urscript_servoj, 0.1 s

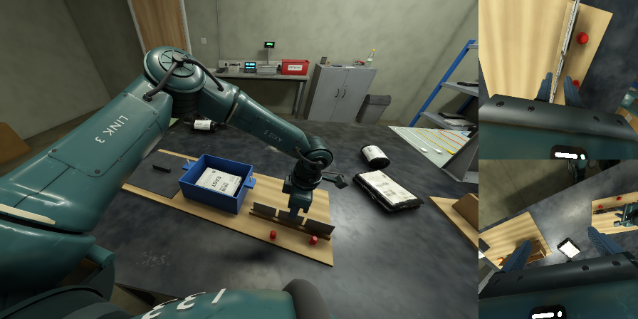R joints -1 131 31 86 -46 115 -161, 327 -384 479, 0 0 -100, 0 100 0, 110. L joints 111 1 -123 89 -66 61 -17, 432 -32 90, 0 1 -100, -100 4 0, 23. Torso joints 342. Base. Head 19 38. Camera 111 28 503, 75 26 -61, 32 -95 0
servoj([-0.0156, 2.2855, 0.5478, 1.5058, -0.8028, 2.0054, -2.8137]) # right
rq_move(0) # right
servoj([1.9326, 0.0222, -2.1391, 1.5481, -1.1461, 1.0640, -0.3001]) # left
rq_move(201) # left
set_torso([0.342])
set_base([0.000, 0.000, 0.0000])
set_head([0.3310, 0.6623])

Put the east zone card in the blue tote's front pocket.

servoj([1.9065, 0.0152, -2.1581, 1.5454, -1.1694, 1.0387, -0.2906]) # left
set_base([0.000, 0.000, 0.0002])
